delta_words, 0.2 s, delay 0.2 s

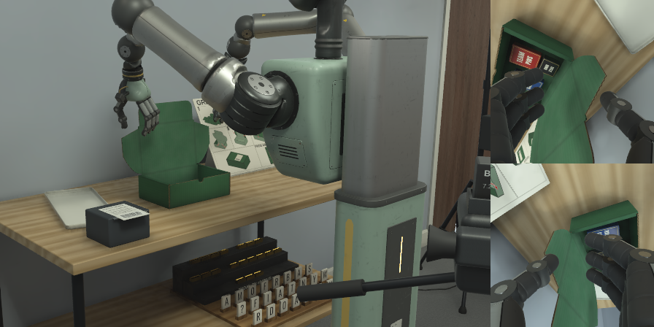R -81 311 2045, -26 97 -4, 44 8 -89, 30, tips 0 -24 145, 23 23 147, 0 23 147, -23 23 146. L -318 308 1832, 0 97 23, -92 -9 37, 63, tips 0 41 145, 23 -40 147, 0 -40 147, -23 -40 147. Base. Camera 1302, 0 22 97, 100 -1 0

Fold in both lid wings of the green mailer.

R left 36 up 3 away 13 tipaway 4 ccw 13 tipleft 2 open 1t500499500i500500500m500500500r500500500 L left 29 up 1 away 9 tipaway 4 cw 20 tipleft 3 open 1t500500500i500500500m500500500r500499500 B500500500
